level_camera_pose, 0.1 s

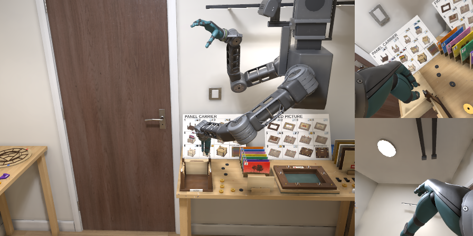R 114 158 1579, -70 34 -63, -48 -88 5, 96, tips 15 -12 123, 21 106 124, 4 106 125, -13 107 122. L 151 834 1660, 0 100 2, -18 2 -98, 12, tips 15 -34 124, 21 -60 125, 4 -61 125, -13 -61 121. Base. Camera 992, -1 35 94, 100 3 0
R528540645430534437452412505096t500500500i500500500m500500500r500500500 L538708665500600502482502402012t500500500i500500500m500500500r500500500 B500500500

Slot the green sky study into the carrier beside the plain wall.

L551707666499600504484504401012t500501501m500501500
